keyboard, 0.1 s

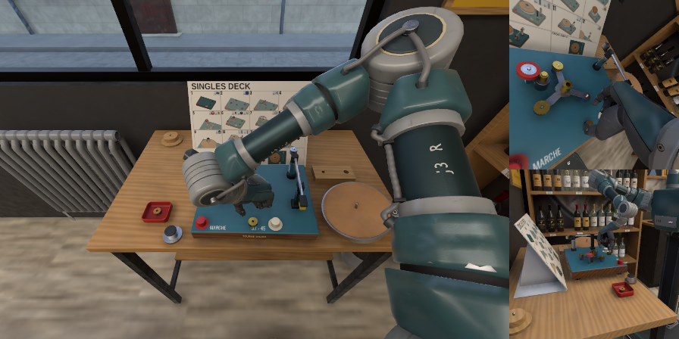R -9 445 303, 1 100 0, 75 -1 66, 26, tips 15 18 125, 15 75 125, 7 44 74, -10 40 66, -22 39 59. Base. Camera 1343, 0 71 70, 100 0 0

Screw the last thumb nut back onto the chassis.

> d1 f4 s5 q6
